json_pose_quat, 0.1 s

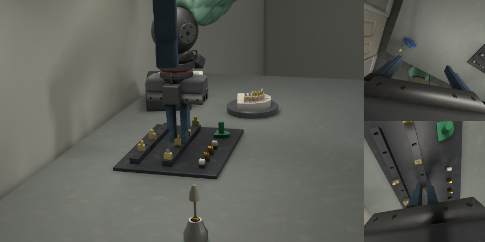R 767 -425 40, 0 0 -100, -96 29 0, 13. L 773 72 319, 0 0 -100, 0 -100 0, 110. Base. Camera 762 699 437, 0 -95 -31, -100 1 -4
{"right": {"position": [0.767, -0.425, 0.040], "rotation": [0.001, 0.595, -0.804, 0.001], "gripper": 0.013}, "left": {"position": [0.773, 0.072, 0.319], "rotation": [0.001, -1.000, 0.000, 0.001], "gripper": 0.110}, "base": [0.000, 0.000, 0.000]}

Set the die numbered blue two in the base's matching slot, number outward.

{"right": {"position": [0.767, -0.425, 0.050], "rotation": [0.000, 0.595, -0.804, 0.001], "gripper": 0.000}}
